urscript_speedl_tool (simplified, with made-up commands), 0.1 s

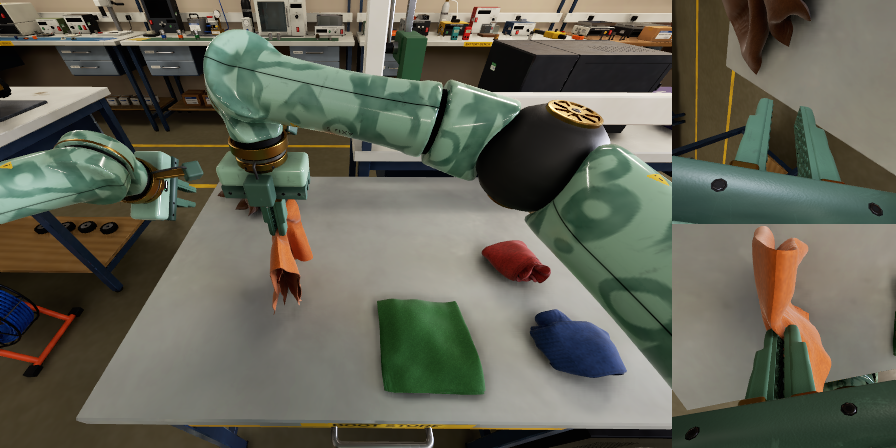R -93 285 298, 1 100 1, 100 -1 -4, 3. L -307 322 427, 0 73 69, -1 69 -73, 20. Base. Head 0 43. Camera 1269, 0 68 73, 100 0 0

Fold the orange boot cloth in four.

right: speedl(in_tool([-0.093, -0.033, 0.004, 0.00, 0.00, 0.00]), a=5)
right: rq_move(255)
left: speedl(in_tool([0.001, -0.015, 0.021, 0.00, 0.00, 0.00]), a=5)
left: rq_move(209)
set_base([0.000, 0.000, 0.00])
set_head([0.00, 0.00])
